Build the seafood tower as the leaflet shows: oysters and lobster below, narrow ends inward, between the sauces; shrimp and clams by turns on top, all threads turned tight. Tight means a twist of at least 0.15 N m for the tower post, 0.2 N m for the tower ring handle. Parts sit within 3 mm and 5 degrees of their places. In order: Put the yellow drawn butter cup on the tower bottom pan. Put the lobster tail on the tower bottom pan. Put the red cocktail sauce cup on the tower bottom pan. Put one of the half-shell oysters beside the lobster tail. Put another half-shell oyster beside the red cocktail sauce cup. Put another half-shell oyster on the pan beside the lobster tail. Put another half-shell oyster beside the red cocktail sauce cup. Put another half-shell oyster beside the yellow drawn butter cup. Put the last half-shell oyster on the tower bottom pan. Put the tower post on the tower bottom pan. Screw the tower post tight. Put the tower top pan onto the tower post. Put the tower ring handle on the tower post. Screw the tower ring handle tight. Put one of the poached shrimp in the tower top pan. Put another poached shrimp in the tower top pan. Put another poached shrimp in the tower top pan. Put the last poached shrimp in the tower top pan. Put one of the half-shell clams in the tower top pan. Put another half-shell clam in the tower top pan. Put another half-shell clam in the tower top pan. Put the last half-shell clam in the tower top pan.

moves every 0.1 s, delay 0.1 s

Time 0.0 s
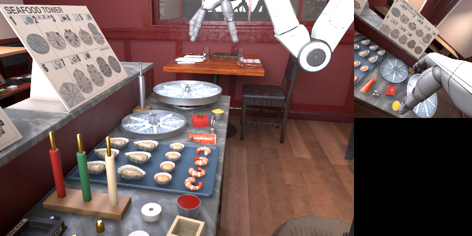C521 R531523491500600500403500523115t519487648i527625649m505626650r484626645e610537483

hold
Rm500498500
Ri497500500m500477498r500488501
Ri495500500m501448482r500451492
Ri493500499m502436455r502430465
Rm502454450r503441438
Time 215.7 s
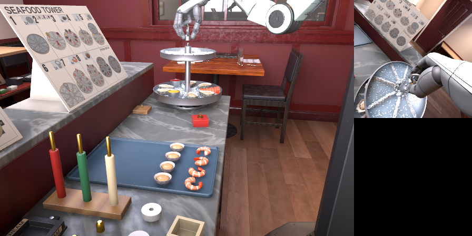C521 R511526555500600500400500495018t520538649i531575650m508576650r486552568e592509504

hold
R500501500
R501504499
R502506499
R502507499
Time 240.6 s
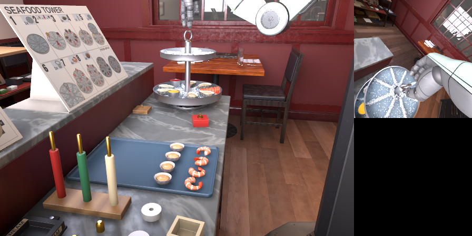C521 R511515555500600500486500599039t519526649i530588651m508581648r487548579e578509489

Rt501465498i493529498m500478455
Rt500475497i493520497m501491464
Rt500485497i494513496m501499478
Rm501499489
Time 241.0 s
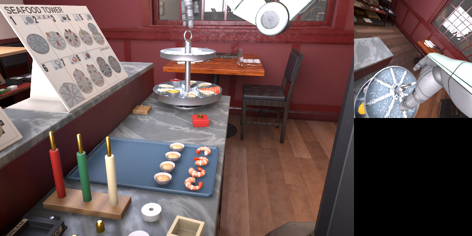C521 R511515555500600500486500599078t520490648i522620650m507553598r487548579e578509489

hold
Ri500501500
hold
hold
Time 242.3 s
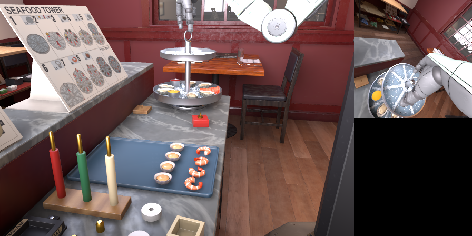C521 R507517539500600501462499593058t520502650i520605650m508552590r487548579e582515481

R495517456500482501500t499506500i499489500
R496518455500482500500t500509500i500489500
R497519455500483500500t500510500i501489500
R498520456499484501500t500511500i501489500
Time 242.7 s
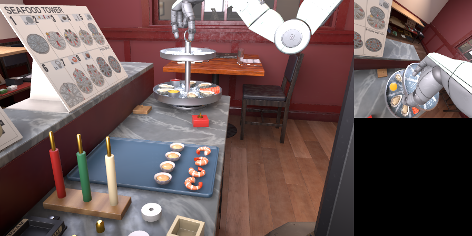C521 R505525520499600502438498579045t519508649i519591650m508552590r487548579e589522472

R500520456499485501500t500511500i501489500
R502521455500486500500t500511500i500495500
R503522456500486501500t500511500i500495500
R504522456499487501500t500511500i500496500
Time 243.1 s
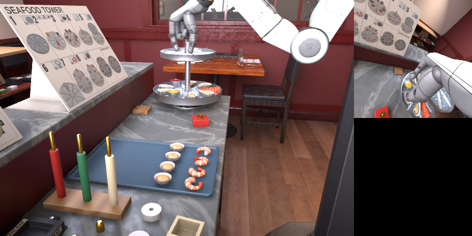C521 R504534500498600502422497562025t519521649i521578650m508552590r487548579e599527464

R506523456499488500500t500511500
R507524457500488501500t500502499i500497499
R509524458500489501500t501509498i502490497m500500497r500501498
R510525458500490501500t500502500i500501500m500500499r500500501
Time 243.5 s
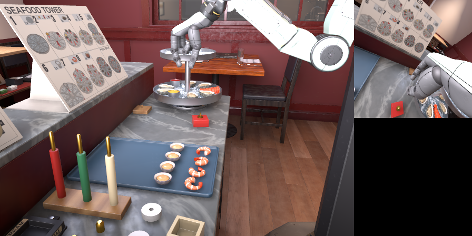C521 R506544480497600502411496546011t519533649i521574650m508552590r487548579e610532457

R511526458499491501500t500503501r500500501
R512527459499492500500t500498500i499504501m500500501
R514528460500493500500t501508498i501492498m500500499r500500498
R514529462500493501500t500502500i500501500m500500501r500501500
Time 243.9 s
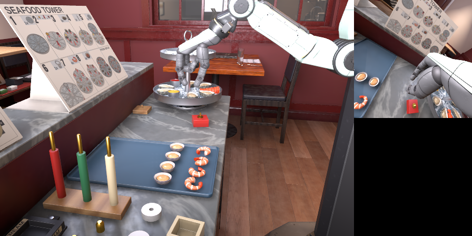C521 R511555462496600502406495533008t520536649i521574650m508552589r487548580e622534453

R515531463499494501500t500504500i500499500m499500500r500500499
R516532464499495501500t500507499i501496499m500500497r500500497
R515534467499496500500t499498501i499503501m500500501r500500501
R514535470499496500500m500500501r500500502
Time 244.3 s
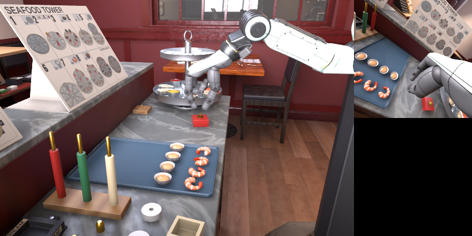C521 R518569445494600502403494524001t520541648i522570649m508552588r487549578e634535452

R511534477
R508530485500499501500t500498500
R505522492499499501500
R503515497499499500500
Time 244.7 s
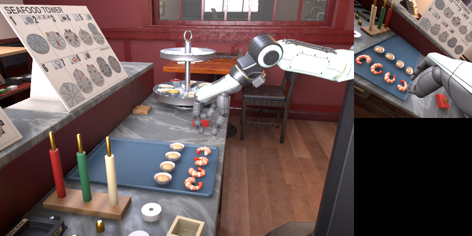C521 R523583435494600502402494521007t519538649i521574650m508552589r487549580e640535454

R500507500
hold
hold
R500500500
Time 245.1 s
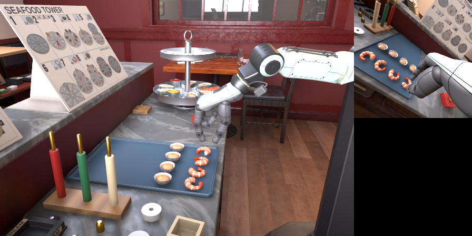C521 R523588434494600501402494520007t519538649i521574650m508552589r487549580e640535454

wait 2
R500503500
R500507500
R501512500
R501515500
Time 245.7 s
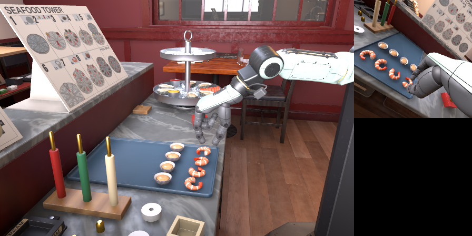C521 R523590434494600501402494520007t519538649i521574650m508552589r487549580e640535454

R501514500
R500511500
R500508500
R500504500
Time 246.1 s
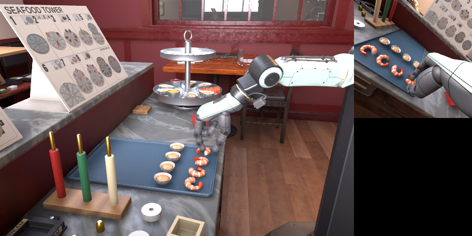C521 R523595434494600501402494520006t519538649i521574650m508552589r487549580e640535454

R500502500
Rt500501500i500498500
Rt500504500i501495500
Ri501495500
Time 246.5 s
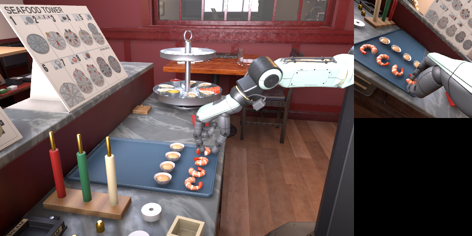C521 R523596434494600501402494520004t520539648i521574650m508552589r487549580e640535454

Rt500504500i501494500
Rt500502499i500497498m500500499r500500499
Ri500496498m500500497r500500497
Ri500497499m500500496r500500496
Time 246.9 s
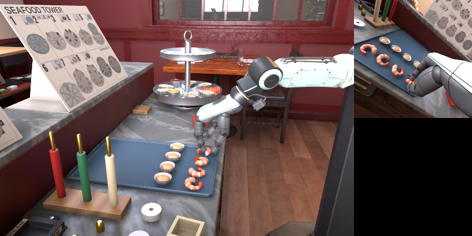C521 R523596434494600501402494520002t519540649i521570650m508553589r487549579e640535454

R500500500t501505499i501496500m500500496
Rm500500496r500500497
hold
hold
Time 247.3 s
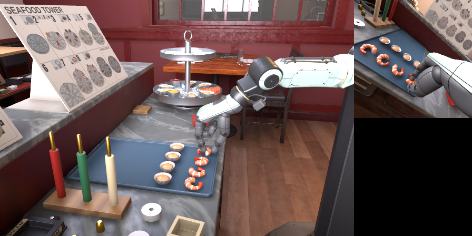C521 R523596434494600501402494520001t519541648i522570651m508553584r487549575e640535454

R500500500r500501499
R500499500
R500498500
R500497500
R500497500
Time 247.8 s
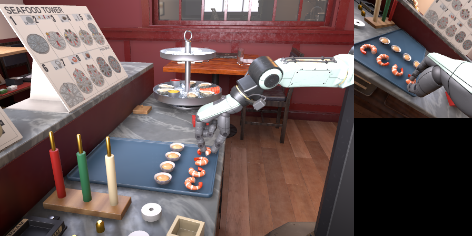C521 R523596434494600501402494520001t519541648i522570651m508553583r487550574e640535454

R500496500
R500491500
R499483503500502500500
R498470513500504500500
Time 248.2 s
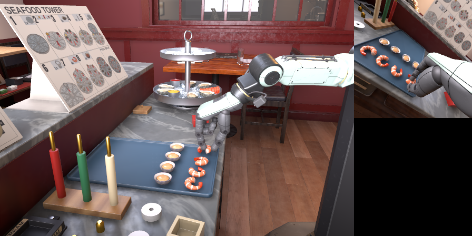C521 R523593434494600501402494520001t519541648i522570651m508553583r487550574e641535454

R496460524500506500500
R495457535500508500500
R494457543501509500500
R493458548501509499500
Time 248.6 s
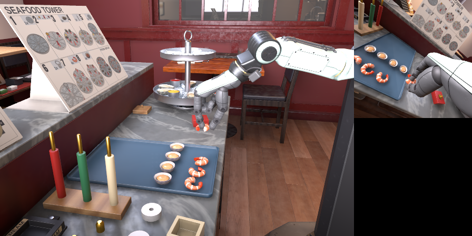C521 R522578444493600501404493528001t519541648i522570651m508553583r487550574e640535453

R492461550501508499500
R492463552500508500500
R493465553501509500500
R492467554501509499500
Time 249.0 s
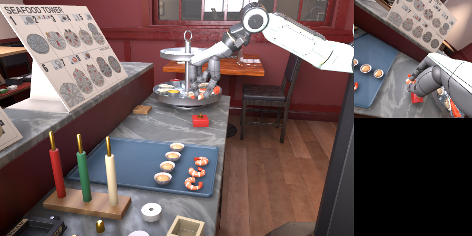C521 R519560465494600501409494540001t519541648i522570651m508553583r487550574e633535453

R492468555501509499500
R492470556501509500500t502504499m500500499r500500499
R492471556501509500500
R492472557501509500500
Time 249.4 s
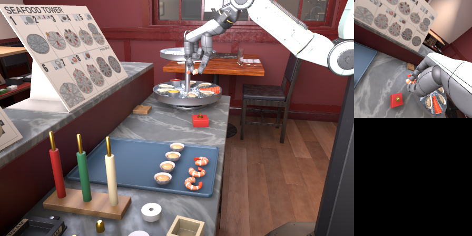C521 R516546489494600502415494552001t520541648i522570651m508553583r487550573e619533457

R491475558501509500500
R491479558501509500500
R492483556501508499500
R494491547501507500500
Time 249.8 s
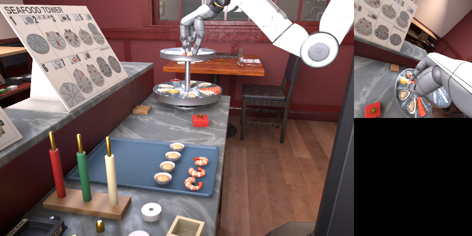C521 R512535515495600503423494563001t520541648i522570651m508553582r487550573e605529467

R495500536501506500500
R497507521501504500500
R499509508
R500507501
